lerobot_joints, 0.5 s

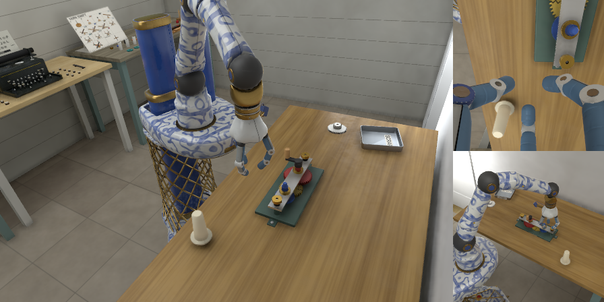R joints 7 23 -8 94 3 62 -9, 517 -110 1003, 0 -1 -100, 99 -13 0, 37, tips 0 -27 146, 23 14 146, -23 13 146. Torso joints 517. Base. Camera 1027 -524 1504, -68 46 -57, 60 79 -8
{"j1.pos": 6.9, "j2.pos": 23.4, "j3.pos": -8.4, "j4.pos": 94.4, "j5.pos": 3.3, "j6.pos": 62.2, "j7.pos": -8.5, "grip.pos": 26, "thumb_x.pos": 0.0, "thumb_y.pos": -26.7, "thumb_z.pos": 146.0, "index_x.pos": 23.3, "index_y.pos": 13.5, "index_z.pos": 146.1, "middle_x.pos": -22.8, "middle_y.pos": 13.0, "middle_z.pos": 146.3, "t1.pos": 516.6, "forward.pos": 0.0, "left.pos": 0.0, "turn_left.pos": 0.0}

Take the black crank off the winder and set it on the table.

{"j1.pos": -9.1, "j2.pos": 22.9, "j3.pos": -8.8, "j4.pos": 96.7, "j5.pos": 3.5, "j6.pos": 60.7, "j7.pos": 28.2, "grip.pos": 25, "thumb_x.pos": 0.0, "thumb_y.pos": -26.3, "thumb_z.pos": 146.6, "index_x.pos": 22.8, "index_y.pos": 13.1, "index_z.pos": 146.5, "middle_x.pos": -22.9, "middle_y.pos": 13.4, "middle_z.pos": 146.5, "t1.pos": 516.6, "forward.pos": -0.1, "left.pos": 0.1, "turn_left.pos": 0.0}
